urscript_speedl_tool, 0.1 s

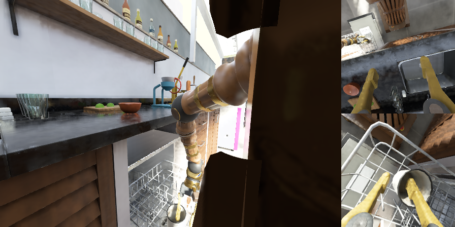R 66 490 400, -25 89 -37, -94 -14 30, 40. L -265 -182 127, 0 100 0, -54 0 -84, 100. Camera 823, 0 14 99, 100 -1 0

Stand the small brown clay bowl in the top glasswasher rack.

speedl(in_tool([0.046, 0.007, -0.101, 0.00, 0.00, 0.00]), a=5) # right
rq_move(153) # right
speedl(in_tool([0.000, 0.000, 0.000, 0.00, 0.00, 0.00]), a=5) # left
rq_move(0) # left
